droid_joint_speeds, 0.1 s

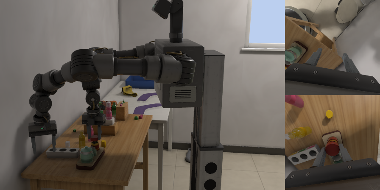R joints 88 5 -111 99 -70 -5 110, 451 -42 99, 0 0 -100, -96 27 0, 43. L joints 98 14 -127 65 -60 21 69, 641 220 152, 0 0 -100, 97 25 0, 68. Torso joints 826. Camera 309 1539 733, -6 -96 -26, -100 7 0

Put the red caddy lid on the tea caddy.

[-0.08, -0.01, -0.04, -0.07, 0.04, -0.06, -0.05, 0.71, 0.00, 0.00, 0.00, 0.01, 0.00, 0.00, 0.00, 0.39, 0.000]
